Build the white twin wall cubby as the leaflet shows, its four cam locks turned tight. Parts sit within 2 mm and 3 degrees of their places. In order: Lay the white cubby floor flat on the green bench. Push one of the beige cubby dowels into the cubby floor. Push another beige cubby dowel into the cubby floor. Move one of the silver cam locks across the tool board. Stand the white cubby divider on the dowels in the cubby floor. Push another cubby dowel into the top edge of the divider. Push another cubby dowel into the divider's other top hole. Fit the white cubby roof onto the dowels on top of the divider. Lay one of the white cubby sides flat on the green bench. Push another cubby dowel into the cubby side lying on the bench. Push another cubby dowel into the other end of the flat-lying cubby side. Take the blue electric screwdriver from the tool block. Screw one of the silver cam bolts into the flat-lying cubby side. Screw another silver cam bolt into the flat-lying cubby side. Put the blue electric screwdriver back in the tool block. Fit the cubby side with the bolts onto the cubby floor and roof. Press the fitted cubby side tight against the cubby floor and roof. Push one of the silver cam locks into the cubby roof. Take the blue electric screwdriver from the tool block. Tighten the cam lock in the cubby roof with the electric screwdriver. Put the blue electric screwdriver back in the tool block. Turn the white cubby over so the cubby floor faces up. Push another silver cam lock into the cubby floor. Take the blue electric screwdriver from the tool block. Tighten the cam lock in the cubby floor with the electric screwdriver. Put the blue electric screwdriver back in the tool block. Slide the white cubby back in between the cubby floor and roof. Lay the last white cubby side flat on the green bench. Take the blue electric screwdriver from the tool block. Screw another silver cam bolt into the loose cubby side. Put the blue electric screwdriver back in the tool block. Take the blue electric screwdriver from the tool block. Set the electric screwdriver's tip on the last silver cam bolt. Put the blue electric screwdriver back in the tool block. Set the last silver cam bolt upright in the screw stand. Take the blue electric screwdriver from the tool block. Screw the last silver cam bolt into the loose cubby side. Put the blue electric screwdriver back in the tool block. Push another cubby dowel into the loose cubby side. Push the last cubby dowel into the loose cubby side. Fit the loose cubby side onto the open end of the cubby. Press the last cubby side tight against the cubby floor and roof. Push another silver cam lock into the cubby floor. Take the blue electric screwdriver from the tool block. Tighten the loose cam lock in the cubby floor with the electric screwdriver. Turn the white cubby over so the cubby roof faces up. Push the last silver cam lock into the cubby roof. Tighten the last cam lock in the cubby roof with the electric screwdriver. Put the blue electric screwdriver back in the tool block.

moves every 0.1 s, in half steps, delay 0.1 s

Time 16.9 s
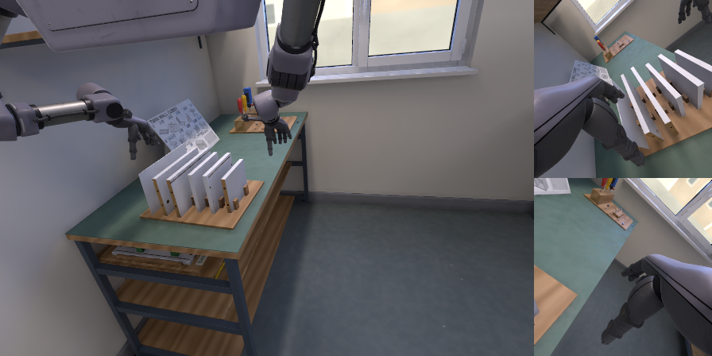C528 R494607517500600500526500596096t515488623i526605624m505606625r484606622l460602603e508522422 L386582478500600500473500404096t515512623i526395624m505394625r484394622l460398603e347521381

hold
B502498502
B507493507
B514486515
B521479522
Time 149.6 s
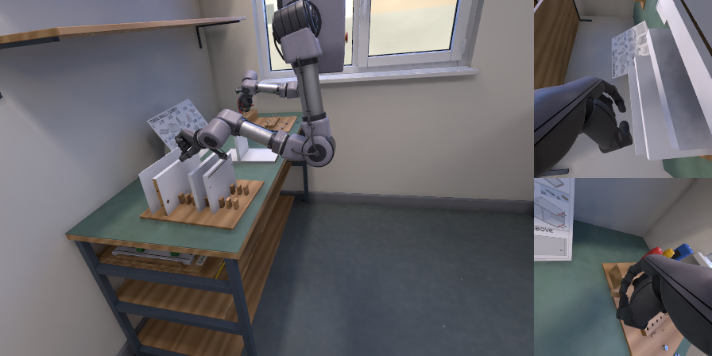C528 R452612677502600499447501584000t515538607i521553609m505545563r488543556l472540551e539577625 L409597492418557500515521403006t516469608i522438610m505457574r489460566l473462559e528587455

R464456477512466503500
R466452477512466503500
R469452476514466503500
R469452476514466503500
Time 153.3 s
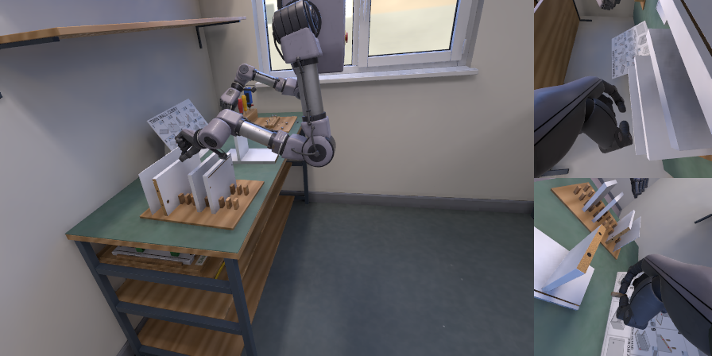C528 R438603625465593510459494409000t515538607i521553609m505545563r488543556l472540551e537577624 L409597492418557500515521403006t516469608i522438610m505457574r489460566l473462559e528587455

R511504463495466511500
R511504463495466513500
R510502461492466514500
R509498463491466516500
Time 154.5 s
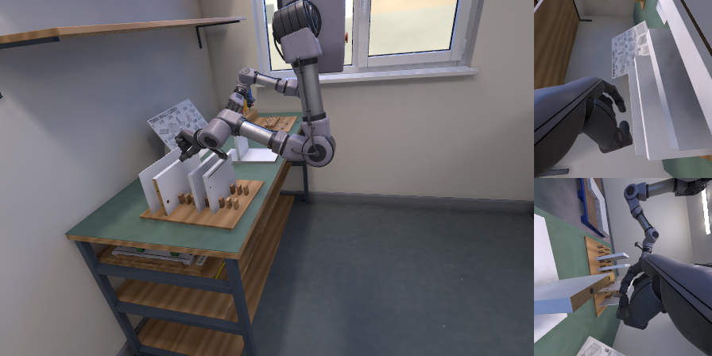C528 R444600600441570461534477409000t515538607i521553609m505545563r488543556l472540551e539577624 L409597492418557500515521403006t516469608i522438610m505457574r489460566l473462559e528587455

R513482469486476524500
R514484471486476524500
R510488476486480523500
R505502483491486516500
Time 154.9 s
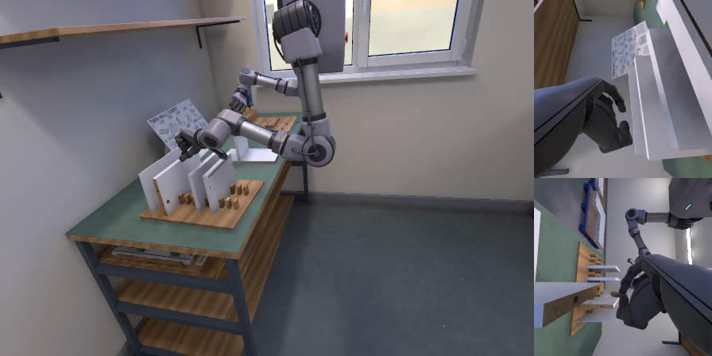C528 R446596593438555444553477418000t515538607i521553609m505545563r488543556l472540551e539577624 L409597492418557500515521403006t516469608i522438610m505457574r489460566l473462559e528587455

R505518489494492508500
R502518494498496506500
R501512498499498502500
R500506500
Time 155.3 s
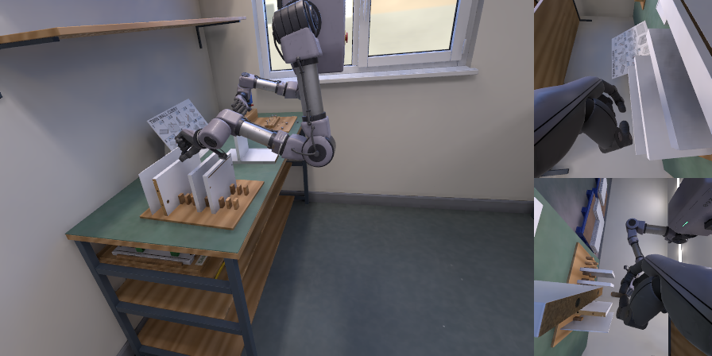C528 R447598590438548439559477422000t515538607i521553609m505545563r488543556l472540551e539579622 L409597492418557500515521403006t516469608i522438610m505457574r489460566l473462559e528587455

hold
hold
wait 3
Rt502506498i499492495l500501500
hold
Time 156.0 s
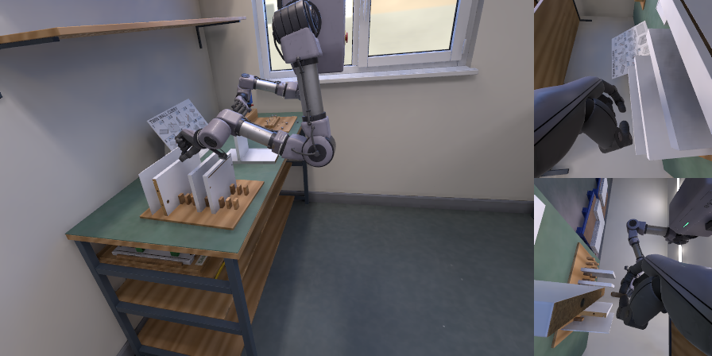C528 R447598590438548439559477422000t515538607i521553609m505545563r488543556l472540551e539579621 L409597492418557500515521403006t516469608i522438610m505457574r489460566l473462559e528587455

hold
R501506498
R499514497
R499516497
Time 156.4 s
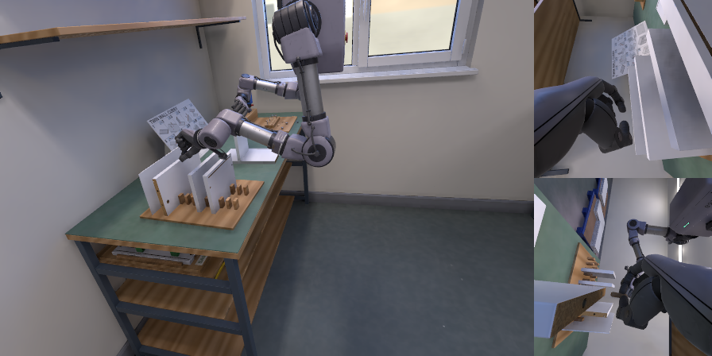C528 R447600590438548439559477422000t515538607i521553609m505545563r488543556l472541551e538579621 L409597492418557500515521403006t516469608i522438610m505457574r489460566l473462559e528587455

R497516497
R498512499
R500508500
R500506500
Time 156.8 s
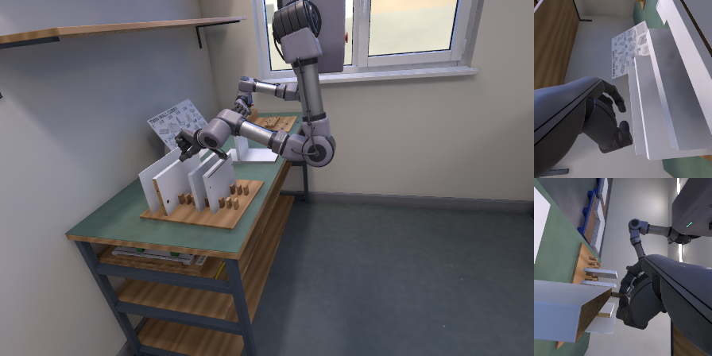C528 R447602590438548439559477422000t515538607i521553609m505545563r488543556l472541551e538580619 L409597492418557500515521403006t516469608i522438610m505457574r489460566l473462559e528587455

R500506500
R501504503
R503504503
R503504503
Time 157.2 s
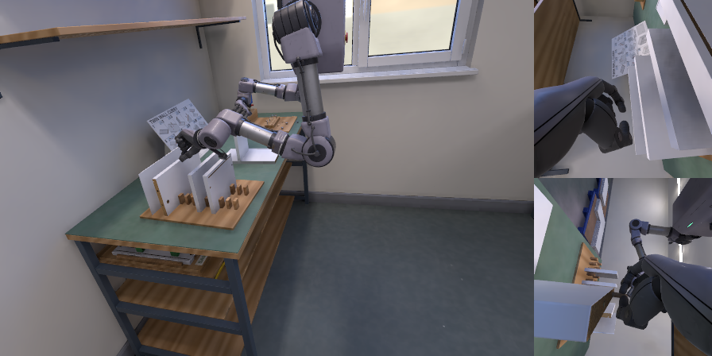C528 R447603590438548439559477422000t515538607i521553609m505545563r488543556l472541551e538580619 L409597492418557500515521403006t516469608i522438610m505457574r489460566l473462559e528587455

R501504503
R501502503
hold
hold
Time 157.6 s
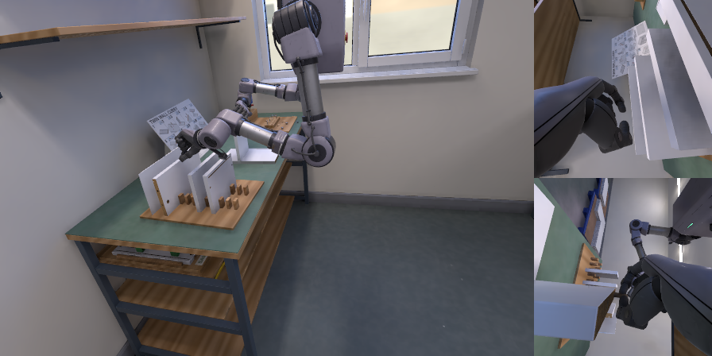C528 R447604590438548439559477422000t515538607i521553609m505545563r488543556l472541551e538580619 L409597492418557500515521403006t516469608i522438610m505457574r489460566l473462559e528587455

hold
hold
R501502503495500507500t502504499i499494497
R502502505489500511500t502503499i500495497
R504504506488500512500t502502500i500496498
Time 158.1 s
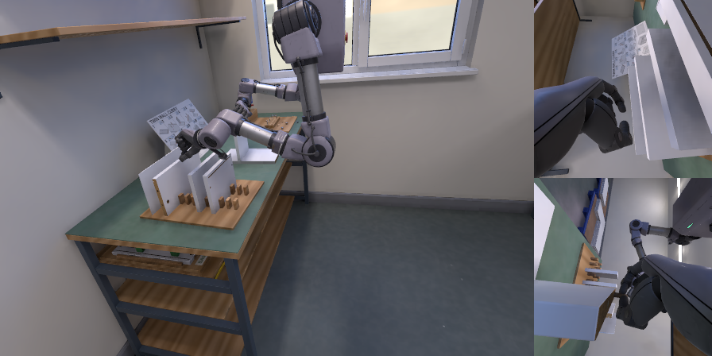C528 R447604591436545437560477423000t515537608i521553609m505545563r488543556l472541551e539579620 L409597492418557500515521403006t516469608i522438610m505457574r489460566l473462559e528587455

R504504506488500512500i500497498m500500501r500499501
R502502505488500512500t501501500m500500502r500499502l500499501
R502502505489500511500l500499502
R501500503492500508500i500498498m500499502r500499502
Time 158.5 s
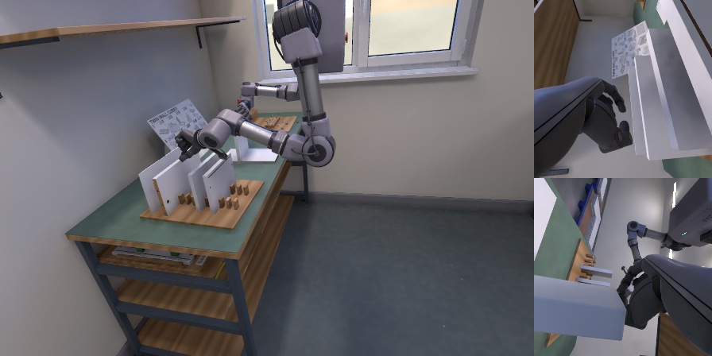C528 R448604592433534434562476425000t516536608i521553609m505545564r488542557l472540551e539579621 L409597492418557500515521403006t516469608i522438610m505457574r489460566l473462559e528587455

Rm500499502r500499502l500499502
Ri500498499m500499502r500499502l500499502
Rm500500502r500500502
Ri500498499r500500501
Rt500501500i500499500m500500499r500500499l500500499
